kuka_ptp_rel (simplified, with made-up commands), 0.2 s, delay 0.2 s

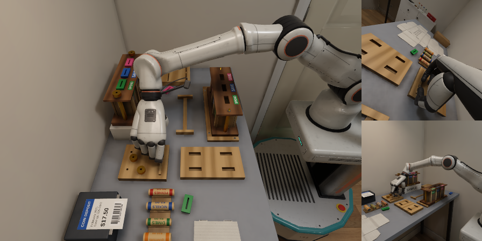R joints -10 52 52 14 89 -121, 733 259 30, 0 3 -100, -6 100 3, 9, tips 24 45 155, 25 88 157, 9 62 105, -14 57 93, -30 55 84. Torso joints 377. Base. Camera 609 644 620, 9 -67 -73, -99 -10 -3

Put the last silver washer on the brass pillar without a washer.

PTP_REL {A1 0.04, A2 0.11, A3 -0.10, A4 -0.01, A5 0.02, A6 -0.05}
GRIP(7.7)
SET_thumb({thumb_x 0.0, thumb_y 1.5, thumb_z -0.1})
SET_index({index_x 0.0, index_y -1.4, index_z 0.0})
